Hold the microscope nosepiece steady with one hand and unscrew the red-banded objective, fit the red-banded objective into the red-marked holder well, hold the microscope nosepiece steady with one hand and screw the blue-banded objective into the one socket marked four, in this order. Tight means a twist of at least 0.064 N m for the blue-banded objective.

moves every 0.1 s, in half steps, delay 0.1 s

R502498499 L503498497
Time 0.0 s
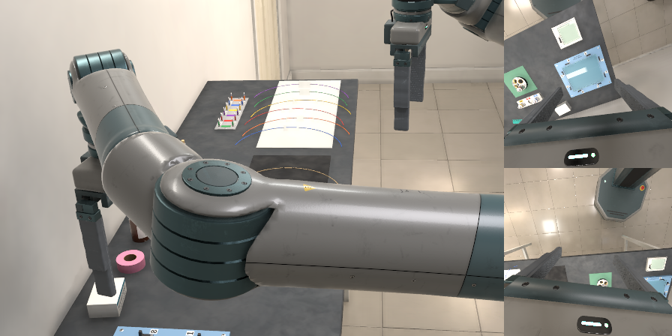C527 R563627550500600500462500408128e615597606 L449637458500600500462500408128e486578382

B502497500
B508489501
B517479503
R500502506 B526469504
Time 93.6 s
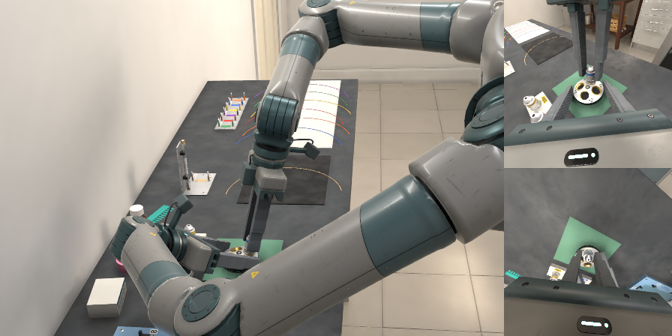C527 R487689547475597493536502407027e534599627 L482694546563553557567500426075e481646434

R502498499507472502496
R503498500503494500496
R501498502500500500496
hold
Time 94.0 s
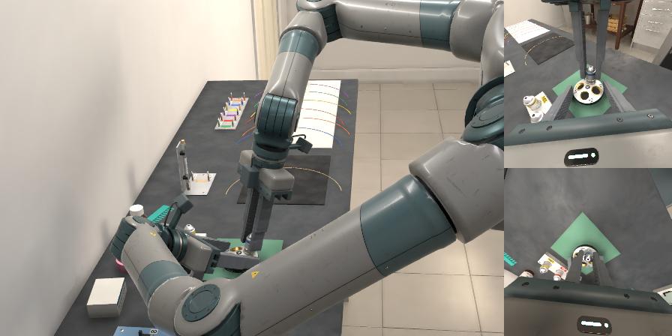C527 R487689547475597493547506412022e534598627 L482694546562553557567500426075e481646434

R501498502500500500496
R501498502500502500505
R501498502493530498500
R501498502482576494500
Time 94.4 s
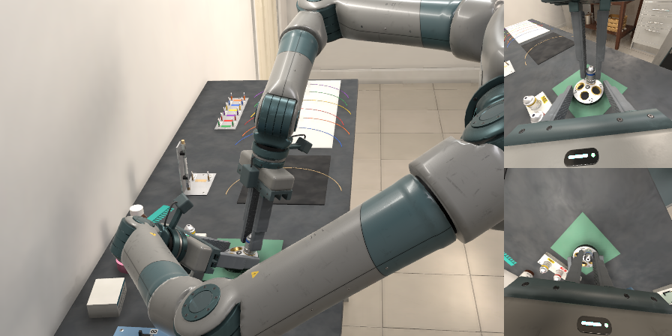C527 R486689547475597493546505412022e534598627 L482694546562553557568500426075e481646434

R501498502471616491500
R501498502465636490500e512552511
R501498502464642489500
R501498502464644489500
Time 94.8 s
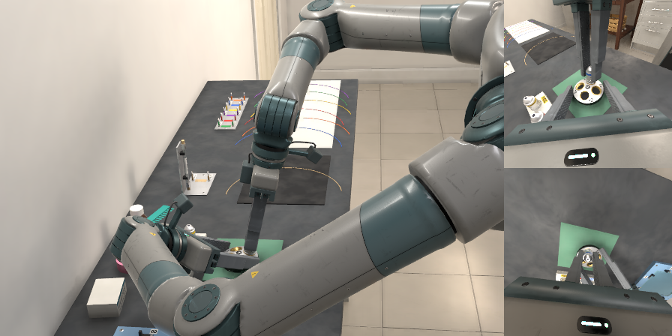C527 R486689547475597493484489402022e535604628 L482694546563553557567500426075e481646434

R501498502464644489500
R501498502462644490500
R501500502462644490500
R502498499462644490500e514554501
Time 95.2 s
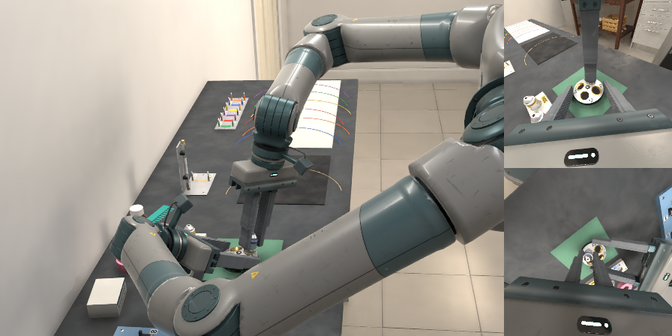C527 R486689547475597493417475450022e537614629 L482694546563553557567500426075e481646434

R502498499462644490500
R502498499464644489500
R500498500464644489500
R500498500462644490500
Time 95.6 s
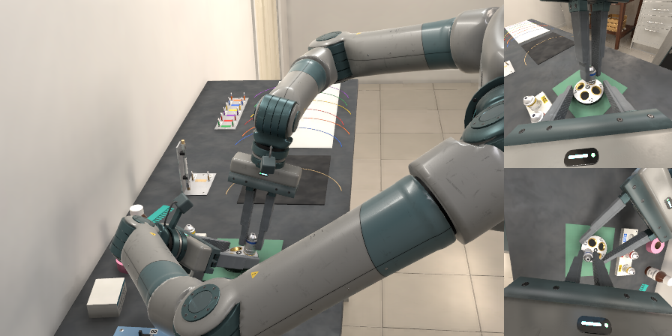C527 R487689547476597493412481544022e540626628 L482694546563553557567500426075e481646434

R500498500462646490500
R500498500462646490500
R500498500464644489500
R500498500464644489500
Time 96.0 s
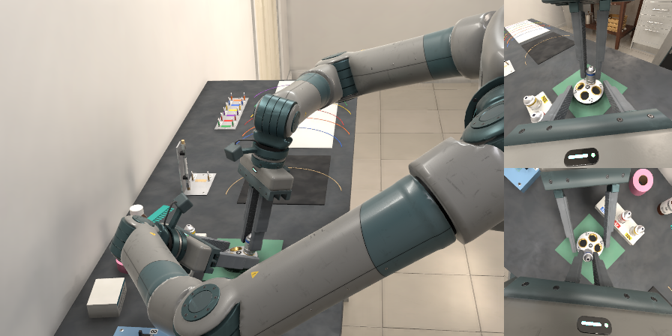C527 R487689547475597492465499594022e542634627 L482694546562553557568500426075e481646434

R500498500464644489500e516560478
R501498502465646490500
R501498502465644490500
R500498500464644489500
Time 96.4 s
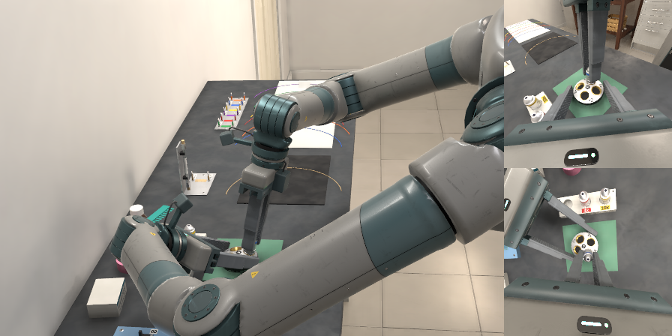C527 R487689547475597493556520581022e545647622 L482694546562553557568500426075e481646434

R500498500462644490500
R500498500464646489500
R503500500464646489500
R502498499464646489500
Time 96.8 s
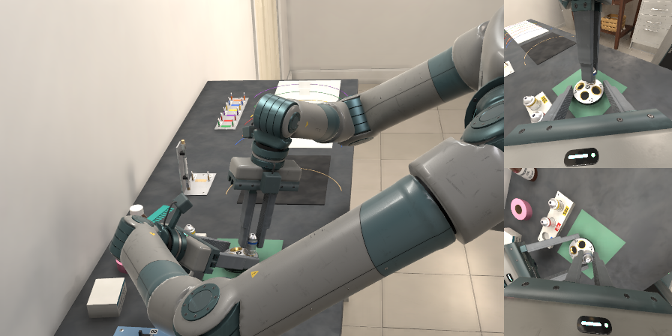C527 R486689547475597493595526518023e548656617 L482694546563553556567500425075e481646434

R502500499471618491500
R500500497482572497500
hold
hold
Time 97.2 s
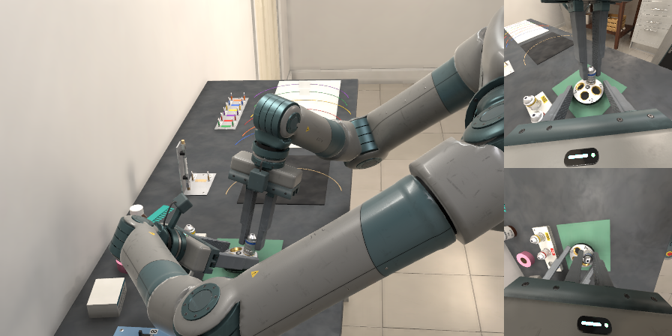C527 R487689547475597493588519457023e551666608 L482694546563554556567500426075e481646434

hold
R499498498500500500520
hold
hold
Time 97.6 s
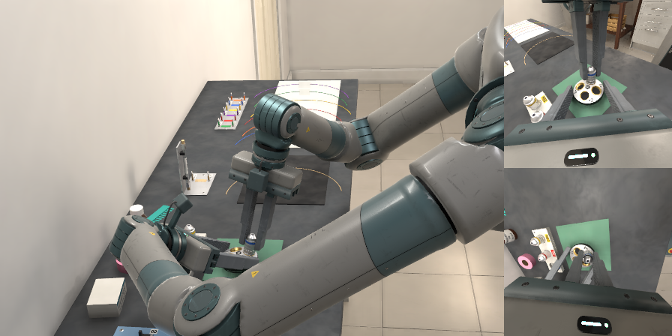C527 R486689547475597493587519455042e551667608 L482694546562553557567500426075e481646434

hold
hold
hold
R506486500504480502500 L504498502500500500525
R508474501511458504507
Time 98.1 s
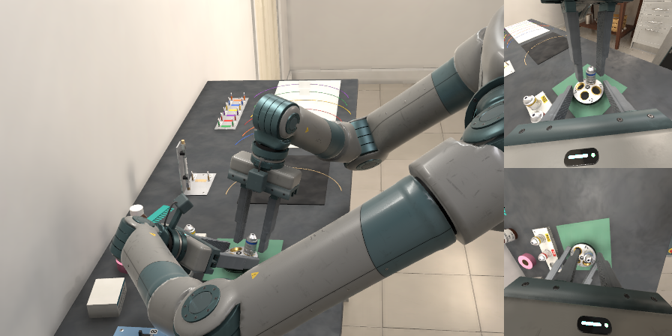C527 R486689547475597493588519457042e551666608 L482694546562553557567500426079e481646433

R513452502519424507500
R517434504525402505508 L500496497
R518406506527390498500 L490484488
R515390505526396488503e427378523 L476466476
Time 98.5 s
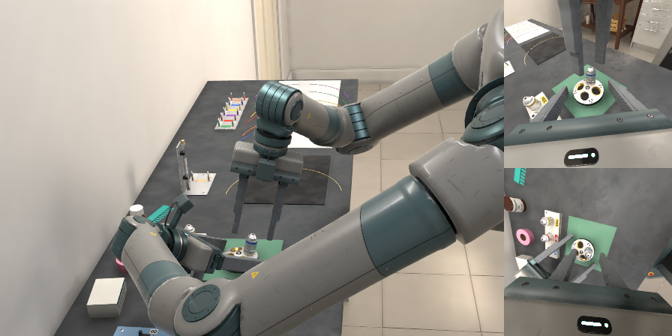C527 R489679548476597493597524507057e545655614 L482694546563553557567500426100e481646433

R513394502521416485500e430376513 L458440460
R508416501514440485500e446388515 L444418448
R507448499508466491500e468426509 L442398445
Re487460509 L448390449
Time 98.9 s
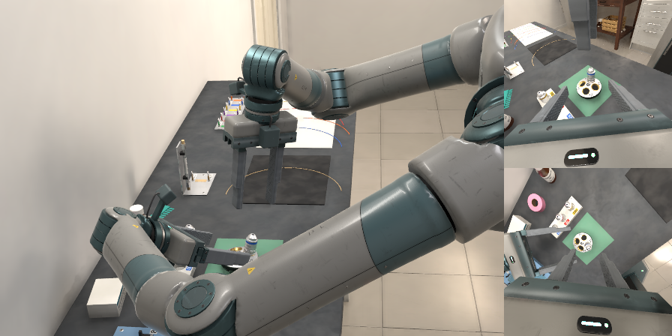C527 R490666548486599496588514546060e537640616 L475684539562553557567500426100e479642430

L462404462
L475426474
L488456486
hold
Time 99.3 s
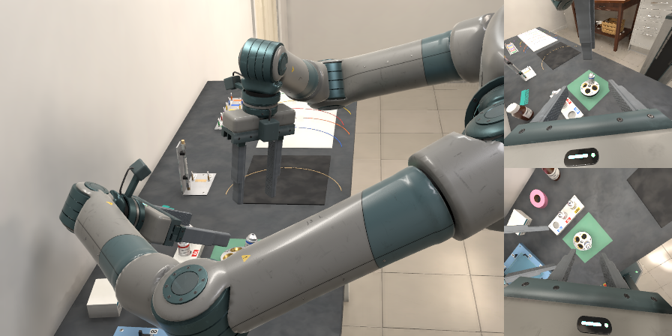C527 R490664548487599496586513549060e535635617 L468669533562553557567500426100e476633426

hold
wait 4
L503498503
hold
hold
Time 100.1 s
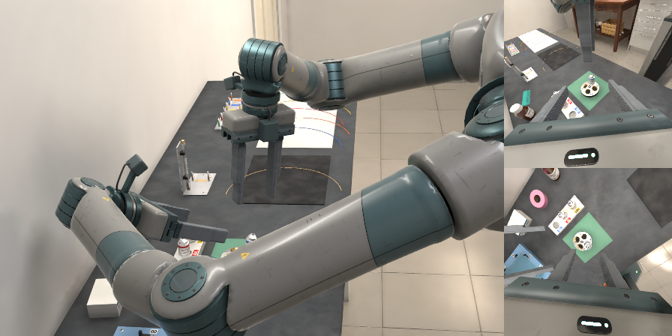C527 R490664548487599496586513549060e535635617 L467668533563553557567500426100e476632425

hold
hold
hold
hold
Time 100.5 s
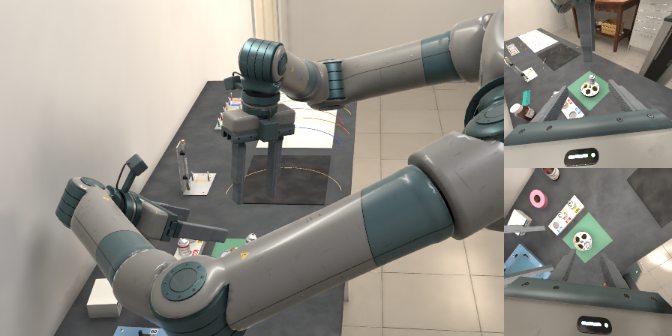C527 R490664548487599496586513549060e535635617 L467668533563553557567500426100e476632426

hold
hold
hold
hold
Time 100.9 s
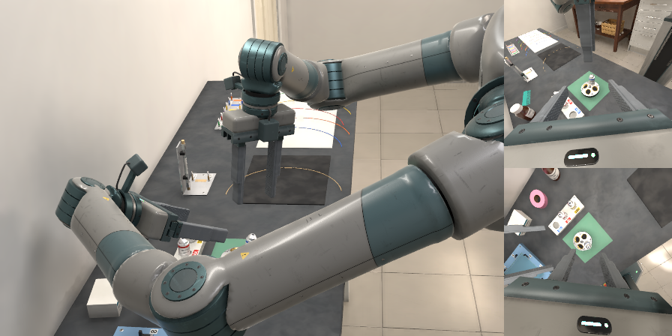C527 R490664548487599496586513549060e535635617 L467668533563553557567500426100e476632426

done
